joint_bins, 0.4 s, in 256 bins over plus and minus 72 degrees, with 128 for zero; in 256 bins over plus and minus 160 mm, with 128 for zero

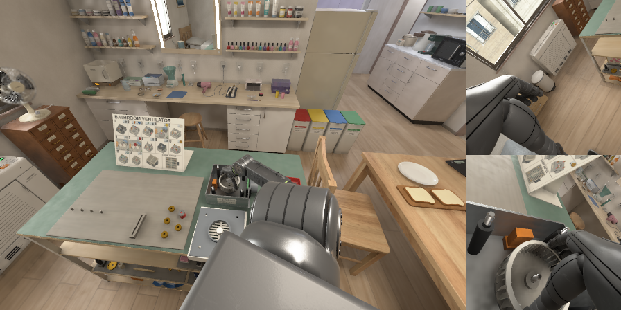R joints -20 40 23 85 42 -45 4, 369 -564 78, -1 0 -100, 92 -40 -1, 81, tips 13 -17 100, 18 94 101, 3 94 104, -11 91 102, -24 86 87. L joints -57 73 75 129 79 -75 23, 384 414 421, 0 0 -100, -100 0 0, 81, tips 13 10 103, 18 -89 104, 3 -90 105, -11 -90 102, -24 -88 86. Torso joints 880. Base. Head -62 42. Camera 90 -74 757, 34 -66 -67, -89 -46 0

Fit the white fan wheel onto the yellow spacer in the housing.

128 128 128 127 128 128 128 255 130 116 124 129 138 124 128 136 126 127 135 125 128 129 127 128 128 128 128 128 128 128 255 128 128 128 128 128 128 128 128 128 128 128 128 128 128 128 128 128 128 128 128 128
